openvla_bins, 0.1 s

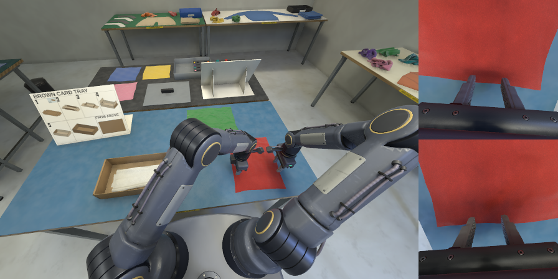R 354 135 776, 0 62 79, -7 -78 62, 44. L 143 148 771, 0 62 79, 8 78 -62, 44. Base. Camera 735, 0 -62 -78

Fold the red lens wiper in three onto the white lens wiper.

128 130 131 128 128 128 102 129 130 131 126 129 130 102 128 128 128
